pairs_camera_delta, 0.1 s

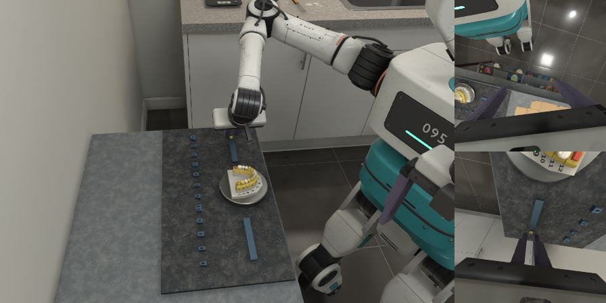R 13 -58 1037, -12 19 97, -99 9 -14, 17. L 306 153 558, -3 72 70, 51 61 -61, 128. Camera 1584, 3 -72 -70

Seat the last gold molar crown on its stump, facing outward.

R: position x=-1 y=+4 z=+3 rotation rx=+0.0 ry=+1.3 rz=+1.2 | L: position x=+0 y=+0 z=+0
